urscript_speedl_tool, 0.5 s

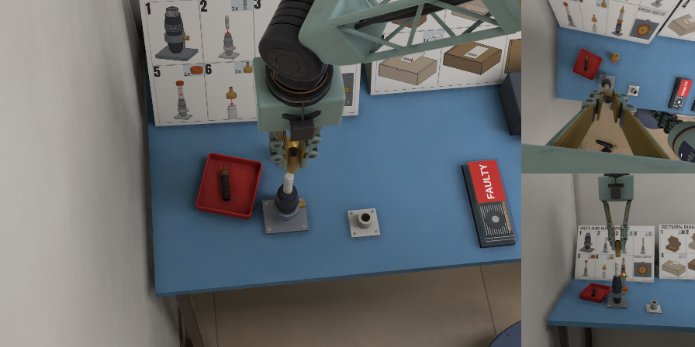R 60 1094 534, 1 100 1, 99 -1 10, 19. Camera 1362, 1 91 42, 100 -1 0

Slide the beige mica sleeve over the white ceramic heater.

speedl(in_tool([-0.004, -0.005, 0.017, 0.00, 0.00, 0.00]), a=5)
rq_move(233)
